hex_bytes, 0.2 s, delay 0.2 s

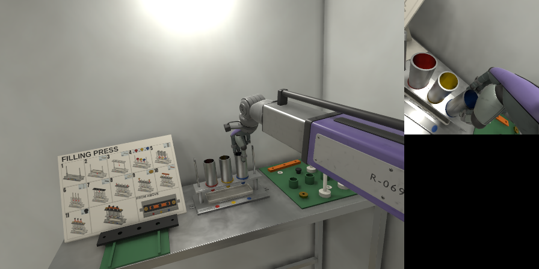R 96 340 776, 0 100 0, -25 0 97, 37, tips 16 18 122, 24 71 123, 6 70 123, -8 29 64, -17 31 57. Base. Camera 1366, -4 29 96, 99 14 0

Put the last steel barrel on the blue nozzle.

8008008008008008008C27FE7EE80480281480180081480280F7FF7F6800800800800800800
